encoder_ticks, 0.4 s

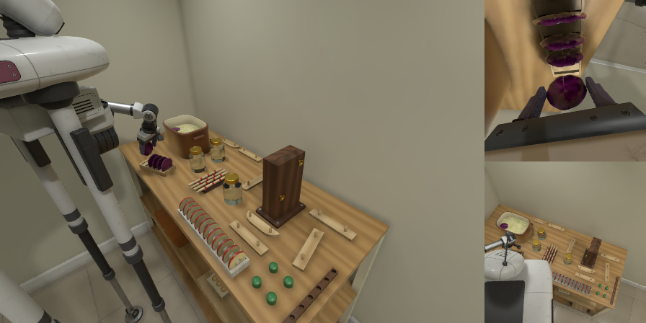R joints -83 102 100 139 104 94 31, 552 171 916, 2 40 -92, -100 -4 -4, 76. Torso joints 666. Base. Camera -151 -748 1456, 75 40 -53, 44 -90 -4
1106,3204,3180,3627,3226,3117,2398,76,666,0,0,2048

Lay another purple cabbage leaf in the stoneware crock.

1116,3218,3018,3542,3054,3152,2093,72,666,0,0,2048
